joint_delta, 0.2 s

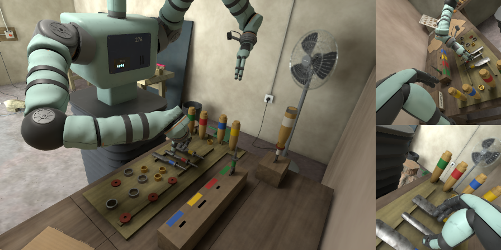R joints 58 42 -66 102 112 -69 -10, 368 -28 50, -24 -2 -97, -5 100 -1, 36, tips 12 15 105, 20 63 105, 5 63 105. L joints 147 12 145 119 51 98 6, 411 268 278, 0 0 -100, -42 91 0, 81, tips 13 10 103, 20 -89 104, 5 -89 105. Torso joints 252. Base. Camera 771 -494 491, -54 69 -48, 77 64 5

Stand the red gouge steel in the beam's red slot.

R488491494483502500484499t500500500i500501500m500500500 Lt500500500i500500500m500500500 B500500500
